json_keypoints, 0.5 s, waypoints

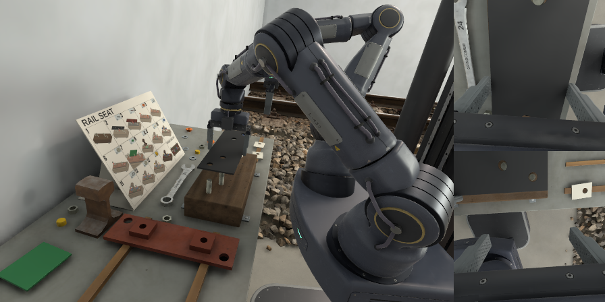R 253 -323 285, 0 0 -100, -15 -99 0, 110. L 380 -189 171, 1 0 -100, -98 17 -1, 103. Base. Camera 368 584 514, 2 -91 -42, -100 -5 8
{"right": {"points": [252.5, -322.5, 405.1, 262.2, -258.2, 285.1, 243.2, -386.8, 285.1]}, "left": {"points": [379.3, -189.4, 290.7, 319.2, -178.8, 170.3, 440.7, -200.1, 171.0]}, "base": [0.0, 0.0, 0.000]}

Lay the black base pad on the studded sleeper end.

{"right": {"points": [252.5, -322.6, 405.0, 262.2, -258.4, 285.0, 243.2, -387.0, 285.1]}, "left": {"points": [379.5, -187.6, 252.3, 323.2, -178.8, 132.4, 435.2, -197.2, 132.2]}, "base": [0.0, -0.1, 0.000]}
